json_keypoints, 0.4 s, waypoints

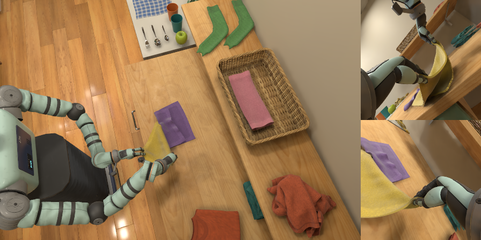R 664 -176 936, 7 3 -100, 92 39 7, 0, tips 13 32 105, 18 40 105, 7 44 107. L 534 -75 864, 74 -1 -67, -67 1 -74, 0, tips 13 -37 105, 20 -46 107, 1 -43 105. Base. Camera 664 -467 2130, 8 37 -93, 96 -29 -4
{"right": {"points": [656.6, -178.9, 1055.2, 655.2, -179.7, 934.8, 673.6, -171.9, 936.2], "thumb": [12.5, 32.4, 105.3], "index": [18.0, 40.1, 104.8], "middle": [6.6, 44.2, 106.9]}, "left": {"points": [444.7, -74.5, 943.9, 527.4, -75.2, 856.4, 540.7, -75.4, 871.3], "thumb": [12.5, -36.8, 105.3], "index": [19.7, -46.1, 106.5], "middle": [1.1, -42.8, 105.2]}, "base": [0.0, 0.0, 0.000]}

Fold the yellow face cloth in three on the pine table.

{"right": {"points": [644.2, -180.1, 1064.0, 646.3, -179.3, 943.6, 664.9, -172.2, 945.6], "thumb": [16.1, 61.1, 91.7], "index": [15.3, 23.0, 95.5], "middle": [4.2, 32.5, 100.3]}, "left": {"points": [464.9, -47.8, 996.7, 537.1, -51.7, 900.4, 552.1, -52.5, 913.7], "thumb": [15.8, -64.4, 91.9], "index": [16.0, -26.7, 96.8], "middle": [4.5, -34.0, 100.2]}, "base": [0.2, -0.1, 0.000]}
